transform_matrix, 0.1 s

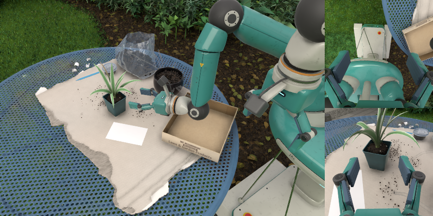R 525 -521 113, 49 -85 -19, -87 -50 0, 70. L 475 -63 356, 0 0 -100, 0 -100 0, 96. Camera 825 77 729, -40 -58 -71, -83 56 1
right matrix: 0.097 -0.866 0.490 0.525 -0.167 -0.499 -0.850 -0.521 0.981 0.001 -0.193 0.113; gripper: 0.070
left matrix: 1.000 0.000 -0.001 0.475 0.000 -1.000 -0.001 -0.063 -0.001 0.001 -1.000 0.356; gripper: 0.096

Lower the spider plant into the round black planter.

right matrix: 0.097 -0.867 0.490 0.526 -0.167 -0.499 -0.850 -0.521 0.981 0.001 -0.193 0.112
left matrix: 1.000 0.000 -0.001 0.475 0.000 -1.000 -0.001 -0.062 -0.001 0.001 -1.000 0.356
